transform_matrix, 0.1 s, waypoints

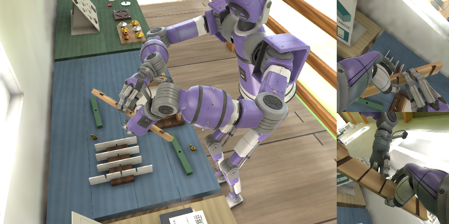R 622 145 276, 66 38 -64, 39 56 73, 47, tips 15 16 124, 23 78 125, 6 77 125, -10 36 64. L 609 192 278, -6 -85 -53, -69 -34 63, 40, tips 15 -19 125, 24 -74 126, 6 -74 126, -10 -41 66. Base. Camera 749 875 946, -26 -68 -69, -93 37 0
right matrix: -0.638 0.390 0.664 0.622 0.736 0.561 0.378 0.145 -0.225 0.730 -0.645 0.276; gripper: 0.047; thumb: 0.015 0.016 0.124; index: 0.023 0.078 0.125; middle: 0.006 0.077 0.125; ring: -0.010 0.036 0.064
left matrix: 0.718 -0.693 -0.063 0.609 -0.407 -0.345 -0.846 0.192 0.564 0.633 -0.530 0.278; gripper: 0.040; thumb: 0.015 -0.019 0.125; index: 0.024 -0.074 0.126; middle: 0.006 -0.074 0.126; ring: -0.010 -0.041 0.066
base: 0.000 0.000 0.000

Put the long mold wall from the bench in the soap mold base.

right matrix: -0.637 0.395 0.662 0.621 0.739 0.559 0.377 0.145 -0.221 0.729 -0.648 0.276; gripper: 0.032; thumb: 0.018 0.051 0.114; index: 0.022 0.059 0.121; middle: 0.006 0.060 0.120
left matrix: 0.718 -0.693 -0.064 0.609 -0.407 -0.344 -0.846 0.192 0.564 0.634 -0.529 0.278
